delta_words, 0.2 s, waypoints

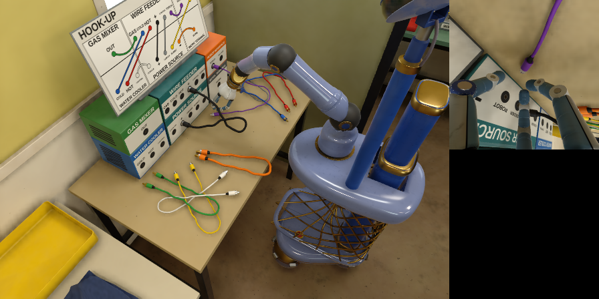R -80 1044 1154, -52 86 -2, 3 0 -100, 29, tips 0 -43 147, 10 6 146, -10 6 147. Base. Camera 1911, -3 76 64, 100 4 0

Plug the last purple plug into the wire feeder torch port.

R right 3 down 48 near 6 ccw 5 open 1t500500500i500500500m500500500 B500500500
